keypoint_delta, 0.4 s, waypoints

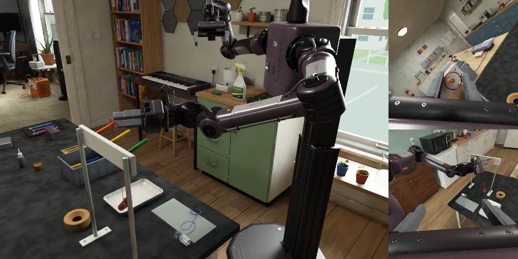R 69 134 1208, -3 44 -90, -100 4 5, 110. L -208 293 757, -97 0 -25, -16 76 63, 36. Camera 1467, 0 39 92, 100 0 0

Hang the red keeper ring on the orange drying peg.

R501500500499500499499500499 L479513479507472478495527523
